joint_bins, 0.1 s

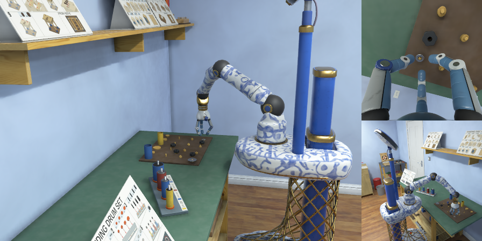R joints 24 57 -28 80 30 51 -54, 476 -358 67, -1 1 -100, 99 -10 -1, 34, tips 0 -25 146, 22 12 147, -22 13 147. Torso joints 532. Base. Camera 43 1728 772, 26 -93 -28, -97 -26 -3

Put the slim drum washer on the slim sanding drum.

129 131 128 125 130 128 126 62 128 128 128 128 128 128 128 128 128 128 128 128 128
